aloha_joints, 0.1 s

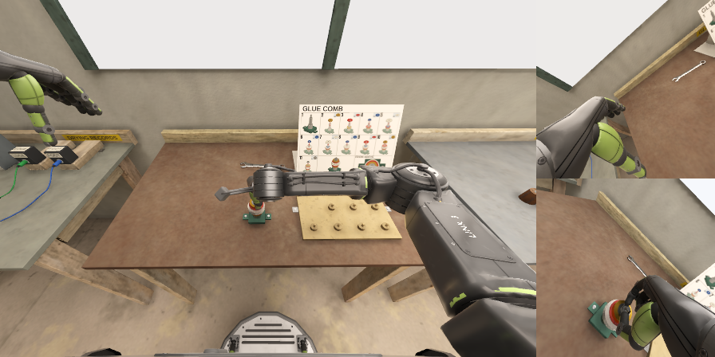R joints 78 17 -90 108 40 -82 80, 459 42 85, 1 1 -100, 97 23 1, 5, tips 17 33 106, 18 61 108, 6 45 62, -10 42 56, -22 42 51. L joints 105 75 -62 103 86 -98 27, 433 393 381, 0 0 -100, -100 0 0, 96, tips 15 12 123, 21 -106 124, 4 -106 125, -13 -107 122, -28 -104 102. Torso joints 454. Base. Head 0 46. Camera 103 3 562, 69 0 -72, 0 -100 0
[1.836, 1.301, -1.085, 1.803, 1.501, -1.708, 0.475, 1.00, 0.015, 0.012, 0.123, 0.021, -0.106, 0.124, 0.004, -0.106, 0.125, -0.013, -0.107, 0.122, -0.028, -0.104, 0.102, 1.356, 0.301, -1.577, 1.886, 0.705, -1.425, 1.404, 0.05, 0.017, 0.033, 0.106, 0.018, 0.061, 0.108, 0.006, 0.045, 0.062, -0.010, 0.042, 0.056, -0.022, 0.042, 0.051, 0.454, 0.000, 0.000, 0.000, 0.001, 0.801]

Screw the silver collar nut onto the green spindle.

[1.836, 1.299, -1.085, 1.804, 1.500, -1.708, 0.477, 1.00, 0.015, 0.012, 0.123, 0.021, -0.106, 0.124, 0.004, -0.106, 0.125, -0.013, -0.107, 0.122, -0.028, -0.104, 0.102, 1.344, 0.259, -1.567, 1.868, 0.688, -1.532, 1.516, 0.00, 0.018, 0.039, 0.104, 0.019, 0.054, 0.105, 0.006, 0.044, 0.063, -0.010, 0.042, 0.056, -0.022, 0.042, 0.050, 0.454, 0.000, 0.000, 0.000, 0.002, 0.800]
